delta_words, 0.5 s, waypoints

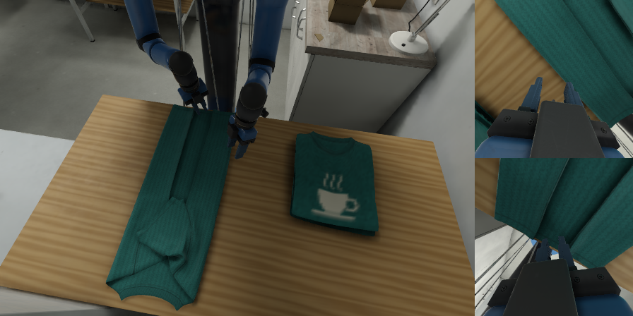R -119 749 661, 19 98 3, -86 18 -49, 20. L 18 719 456, -20 96 -18, -48 7 87, 45. Base. Camera 787, 3 86 51, 100 -3 0

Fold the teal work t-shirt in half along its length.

R left 32 up 12 away 5 tipnear 6 ccw 19 tipleft 3 open 11 L right 2 down 14 away 72 cw 17 tipright 5 B500500500
